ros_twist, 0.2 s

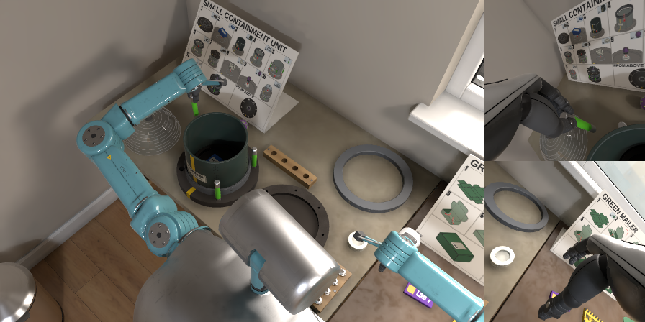R 496 -142 901, -1 1 -100, 100 -9 -1, 90, tips 15 -6 124, 21 99 125, 4 99 125. L 495 576 961, 2 -1 -100, -52 -85 0, 7, tips 16 -35 124, 21 -55 125, 4 -58 125. Base. Camera -148 -201 2050, 42 39 -82, 67 -74 0

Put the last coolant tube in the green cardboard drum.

right_twist: {linear: {x: 0.000, y: 0.000, z: 0.000}, angular: {x: 0.00, y: 0.00, z: 0.00}}
right_gripper: {position: 0.090}
right_thumb: {thumb_x: 0.000, thumb_y: 0.000, thumb_z: 0.000}
right_index: {index_x: 0.000, index_y: 0.000, index_z: 0.000}
right_middle: {middle_x: 0.000, middle_y: 0.000, middle_z: 0.000}
left_twist: {linear: {x: -0.233, y: -0.019, z: -0.029}, angular: {x: -0.03, y: 0.00, z: -0.26}}
left_gripper: {position: 0.000}
left_thumb: {thumb_x: 0.000, thumb_y: 0.000, thumb_z: 0.000}
left_index: {index_x: 0.000, index_y: 0.000, index_z: 0.000}
left_middle: {middle_x: 0.000, middle_y: 0.000, middle_z: 0.000}
cmd_vel: {linear: {x: 0.000, y: 0.000}, angular: {z: 0.00}}
